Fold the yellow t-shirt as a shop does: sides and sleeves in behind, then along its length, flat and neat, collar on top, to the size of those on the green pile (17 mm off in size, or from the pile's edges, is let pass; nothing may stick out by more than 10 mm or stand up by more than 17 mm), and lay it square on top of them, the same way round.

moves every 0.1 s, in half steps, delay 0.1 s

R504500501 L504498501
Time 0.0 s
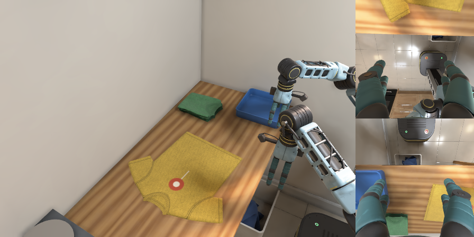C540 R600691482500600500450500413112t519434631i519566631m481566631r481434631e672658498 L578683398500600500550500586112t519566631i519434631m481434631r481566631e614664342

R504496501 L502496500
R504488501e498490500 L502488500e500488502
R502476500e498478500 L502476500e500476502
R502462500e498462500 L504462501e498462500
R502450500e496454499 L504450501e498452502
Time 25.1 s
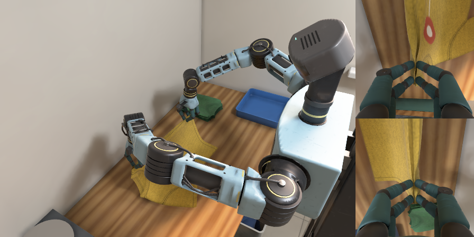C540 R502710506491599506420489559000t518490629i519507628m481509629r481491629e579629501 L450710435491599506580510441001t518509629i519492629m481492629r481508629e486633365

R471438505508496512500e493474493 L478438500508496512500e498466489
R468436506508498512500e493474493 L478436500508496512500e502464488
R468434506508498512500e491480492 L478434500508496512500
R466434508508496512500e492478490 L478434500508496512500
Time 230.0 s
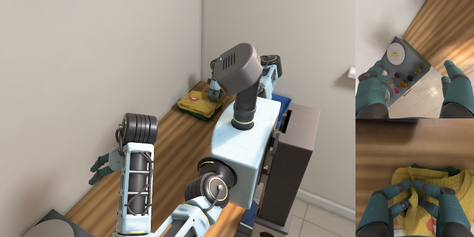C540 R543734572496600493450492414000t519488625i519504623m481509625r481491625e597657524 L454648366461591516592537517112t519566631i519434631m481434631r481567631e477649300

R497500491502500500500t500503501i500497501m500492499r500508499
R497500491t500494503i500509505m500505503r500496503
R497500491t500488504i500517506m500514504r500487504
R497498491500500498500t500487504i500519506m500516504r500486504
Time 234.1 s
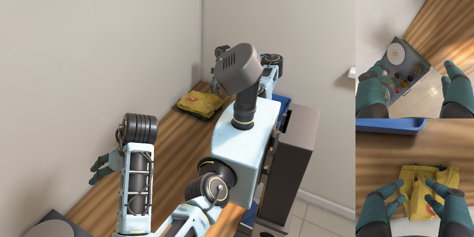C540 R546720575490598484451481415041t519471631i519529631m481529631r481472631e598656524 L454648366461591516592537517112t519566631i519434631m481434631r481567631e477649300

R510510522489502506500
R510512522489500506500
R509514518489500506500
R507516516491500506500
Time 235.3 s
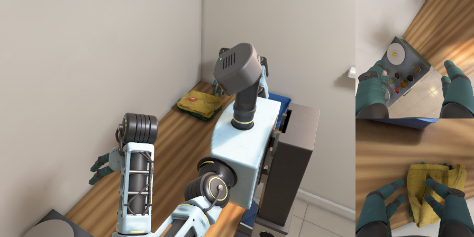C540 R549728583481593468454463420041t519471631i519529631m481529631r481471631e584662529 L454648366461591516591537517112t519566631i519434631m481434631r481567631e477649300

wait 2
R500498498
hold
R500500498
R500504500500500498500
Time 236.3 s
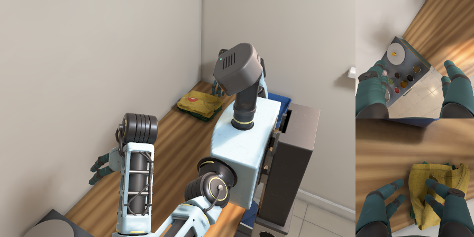C540 R548731584481593467454462420041t519471631i519529631m481529631r481471631e581663530 L454648366461591516591537517112t519566631i519434631m481434631r481567631e477649300

R498522500
R498520498
R498516498
R499512496
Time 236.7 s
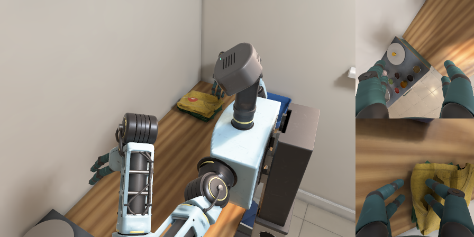C540 R548735584481592466454461420041t519471631i519529631m481529631r481471631e578665531 L454648366461591516591537517112t519566631i519434631m481434631r481567631e477649300

R499508496t500503499i500496499m500496499r500505499
R497504493t500510497i500484496m500485496r500516496
R497500491t500502500i500497500m500497500r500503500
R497498491t500512497i500483495m500483495r500517495
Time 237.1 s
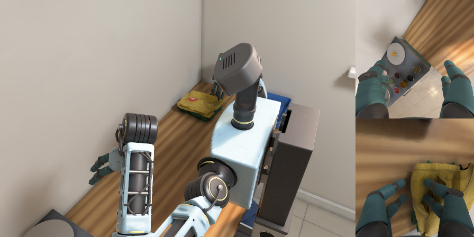C540 R547737583481592466454461420028t519477630i519522630m481522629r481479630e577666531 L454648366461591516591537517112t519566631i519434631m481434631r481567631e477649300

R497496491t500501502i500501502m500501502r500498502
R497496491t500508498i500487497m500487497r500513496
R497494491502500500500t500500502i500503503m500503503r500496503
R497496491502500498500t500507498i500490497m500491497r500510497
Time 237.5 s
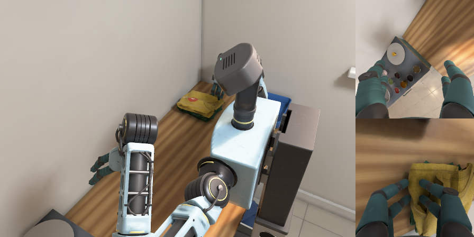C540 R547736582481592466454461420016t519482629i519514629m481515629r481486629e579665530 L454648366461591516591537517112t519566631i519434631m481434631r481567631e477649300

R497496491504500499500t500518493i500475488m500475488r500525488
R497494493504500499500t500528484i500461472m500461473r500540472
R499492494505500497500t500524486i500466474m500465475r500535474
R497492493505500497500t500522487i500469477m500467476r500533475
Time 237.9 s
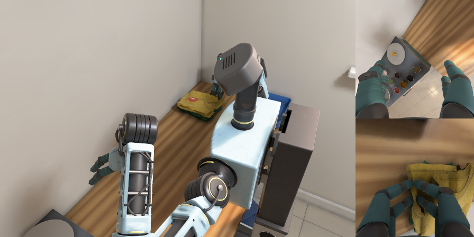C540 R546736581482593468453464419000t519491627i519506627m481508627r481493627e582664530 L454648366461591516592537517112t519566631i519434631m481434631r481567631e477649300

R497492493505500497500t500522487i500468476m500466475r500534474
R497490493504500499500t500523487i500468475m500465474r500535473
R497490493505500497500
R499492492507500497500m500465473r500535472
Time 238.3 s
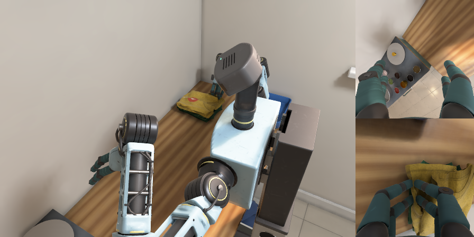C540 R546735580484594471453467418000t519491627i519506627m481508628r481493628e585662529 L454648366461591516591537517112t519566631i519434631m481434631r481567631e477649300

R499494494t500523486i500467474
hold
hold
hold
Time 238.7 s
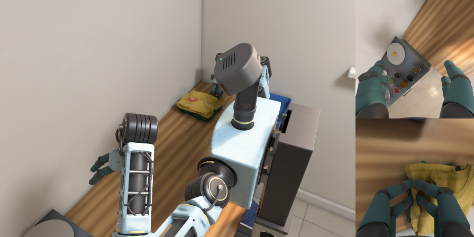C540 R546734580485595473452469418000t518491627i519506627m481508628r481493628e587661529 L454648366461591516591537517112t519566631i519434631m481434631r481567631e477649300

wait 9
R502496500502500498500
R503496505505500497500
R505496507507500497500
R507496507507500497500
R508496510507500497500
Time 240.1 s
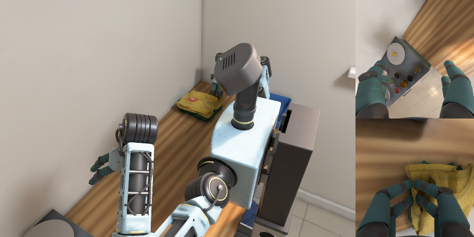C540 R546734581486596475452471417000t518491627i519506627m481508628r481493628e587661529 L454648366461591516591537517112t519566631i519434631m481434631r481567631e477649300

R508496510507500495500
R508496512509500496500
R506496509509500496500
R506496509509500496500
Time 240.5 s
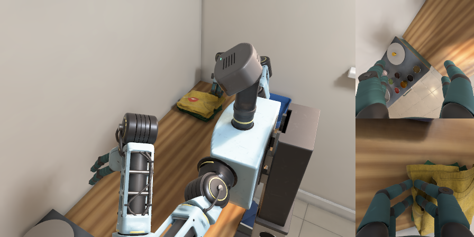C540 R547733583488597479451476416000t518491627i519506627m481508628r481493628e587661528 L454648366461591516591537517112t519566631i519434631m481434631r481567631e477649300

R506496509
R506498509507500497500
R505498507
R503498505505500497500
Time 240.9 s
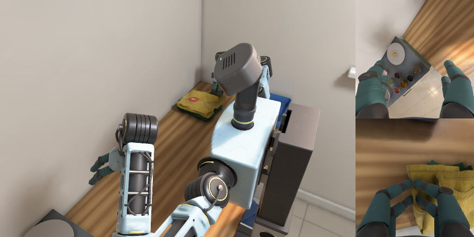C540 R548733585490598483451480415000t518491627i519506627m481508628r481493628e588661528 L454648366461591516591537517112t519566631i519434631m481434631r481567631e477649300

hold
R502498500
hold
hold
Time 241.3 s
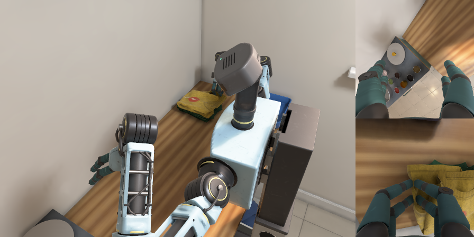C540 R549733586492598485451483415000t518491627i519506627m481508628r481493628e588660528 L454648366461591516591537517112t519566631i519434631m481434631r481567631e477649300

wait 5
R502496500502500500500
R504494503504500499500
R505492505506500499500
R503492505507500497500
R502490500507500497500
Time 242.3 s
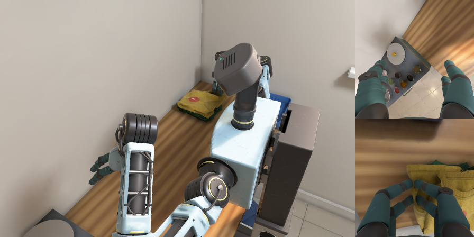C540 R549732586492599486451484414000t518491627i519506627m481508628r481493628e588660528 L454648366461591516591537517112t519566631i519434631m481434631r481567631e477649300

R499488496507500497500
R497486491507500497500
R494486487507500497500
R493486484507500495500
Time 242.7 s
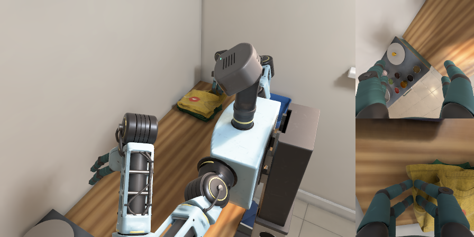C540 R549731586494599490451488414000t518491627i519506627m481508628r481493628e590659527 L454648366461591516591537517112t519566631i519434631m481434631r481567631e477649300

R491488482507500495500
R491490480507500495500
R491492480507500497500
R491494480507500497500
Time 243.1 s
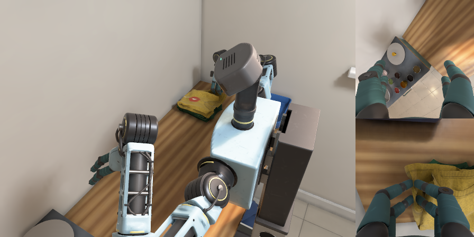C540 R547729584497600494450494414000t518491627i519506627m481508628r481493628e593658526 L454648366461591516591537517112t519566631i519434631m481434631r481567631e477649300

R491494480507500497500
R491494480507500497500
R489496480507500497500t500524486
R491498480505500497500
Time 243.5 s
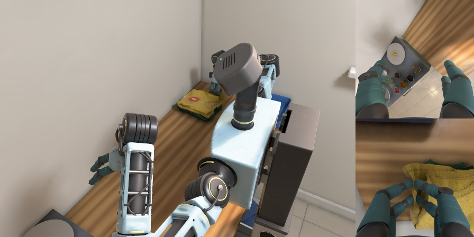C540 R546728581499600499450498413000t518491628i519506627m481508628r481493628e595657525 L454648366461591516591537517112t519566631i519434631m481434631r481567631e477649300

R491502480
R491504480502500498500r500536472
R491506480502500498500
R493506482504500499500
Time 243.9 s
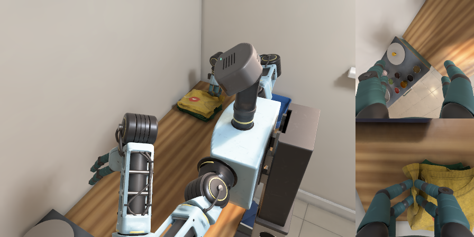C540 R544729578500600501450501413000t518491628i519506627m481508628r481493628e597657525 L454648366461591516592537517112t519566631i519434631m481434631r481567631e477649300

R493506484r500536471
R494506487
R494506487498500500500
R496506489496500501500
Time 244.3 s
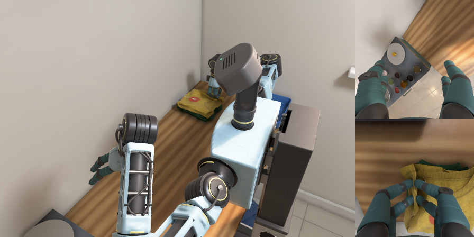C540 R542730576501600503450503413000t519491628i519506627m481508628r481493628e597656524 L454648366461591516592537517112t519566631i519434631m481434631r481567631e477649300

R496508489
R497506491498500502500m500464472
R499506492498500502500
hold
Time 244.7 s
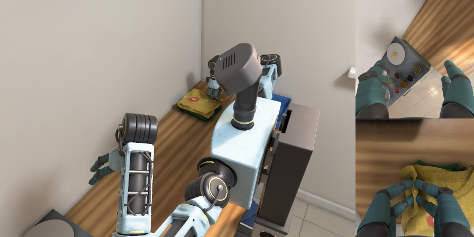C540 R542731574500600501450501413000t519491628i519506627m481508628r481493628e597657525 L454648366461591516592537517112t519566631i519434631m481434631r481567631e477649300

hold
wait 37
R500500498
R500504498
R500506498
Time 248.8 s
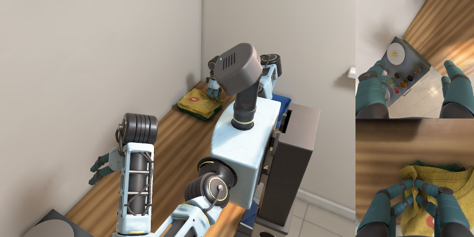C540 R542732574500600500450500413000t519491628i519506627m481508628r481493628e597657525 L454648366461591516592537517112t519566631i519434631m481434631r481567631e477649300

R501506496m500465473r500536472
R499504496498500502500t500517491i500475484m500473482r500527482
R499504494t500504499i500494497m500492496r500508496
R499502494t500494503i500509504m500507503r500492503
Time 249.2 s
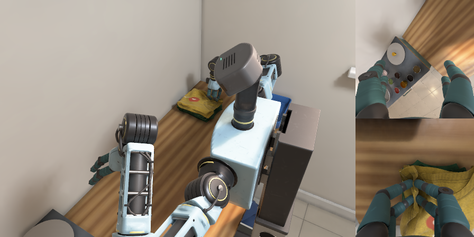C540 R541733573500600500450500413000t518491628i519506627m481508628r481493628e597657525 L454648366461591516592537517112t519566631i519434631m481434631r481567631e477649300

R499502494t500492503i500512504m500510503r500489503
R499500494t500491503i500514504m500511503r500488503
R497500493t500490502m500515503r500488502
Rt500492501i500507501m500515503r500490501
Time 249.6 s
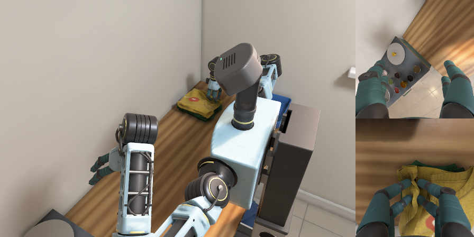C540 R541733573499600499450499413014t518484631i519515630m481511629r481485630e597657525 L454648366461591516591537517112t519566631i519434631m481434631r481567631e477649300

R497500493t500491501i500507501m500517503r500495501
R497500493i500507501m500515503r500499500
R497500491t500494500i500508500m500516502r500499500
Rm500514502
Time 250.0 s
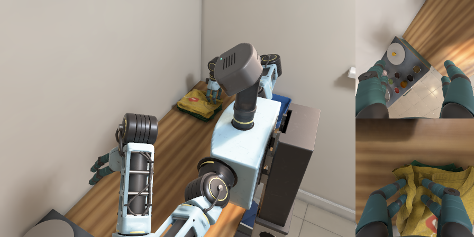C540 R541733572499600499450499413032t518475632i519522631m481521631r481477632e597657525 L454648366461591516591537517112t519566631i519434631m481434631r481567631e477649300

R499500494t500500499m500512501
Rt500503500i500500499
R499500496t500507498i500490498m500493498r500511497
Rt500515496i500476493m500476493r500523492
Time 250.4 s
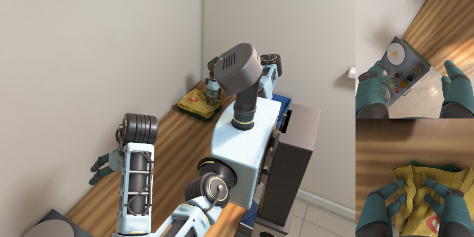C540 R540732571499600499450499413039t518473631i519528631m481529631r481476632e597656524 L454648366461591516591537517112t519566631i519434631m481434631r481567631e477649300

Rt500522491i500466486m500463485r500534484
Rt500516494i500476490m500472489r500523489
Rt500506499i500492498m500489497r500509498
Rt500500502i500500502m500494499r500504500
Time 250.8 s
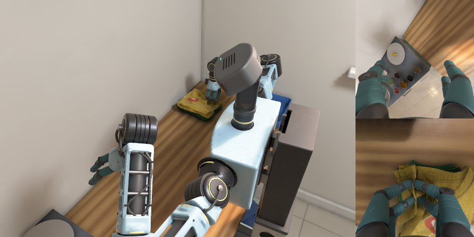C540 R540733571499600499450499413000t518489626i519505624m481511627r481494626e597657524 L454648366461591516592537517112t519566631i519434631m481434631r481567631e477649300

Rt500498502i500503503m500497500r500501501
Rt500498502i500505503m500499501r500499501
R502500498504500499500t500497502i500506503m500500501r500499502
R502500498507500497500i500505503m500501502r500498502
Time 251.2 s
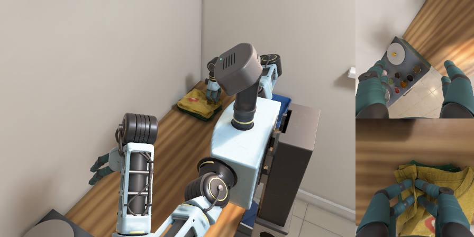C540 R540733571499600499450499413004t518487629i519508628m481511629r481493628e597657524 L454648366461591516592537517112t519566631i519434631m481434631r481567631e477649300

R500500498509500496500i500504502
R500500498509500494500m500501501r500499501
R500502498507500495500
R500502498505500497500m500502501r500499501
